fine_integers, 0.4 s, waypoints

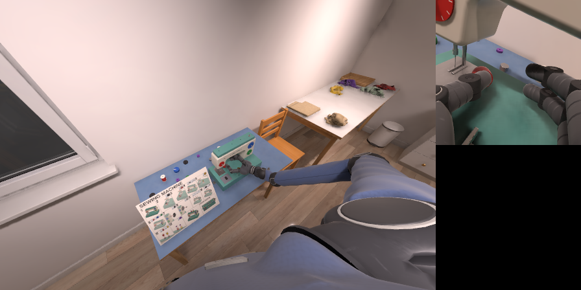R 757 -361 851, 80 55 -24, 60 -76 23, 44, tips 0 -35 176, 15 32 178, -15 32 178. Base. Head -20 45. Camera 132 -38 1744, 66 -24 -71, -34 -94 0
75686,-36132,85084,-21057,-9539,-17784,4433,0,-3455,17632,1517,3235,17824,-1517,3221,17755,0,0,0,-3494,7845

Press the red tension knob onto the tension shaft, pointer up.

74069,-34968,86037,-22443,-10160,-16072,4374,0,-3414,17666,1517,3195,17783,-1517,3214,17761,2,3,0,-3488,7843
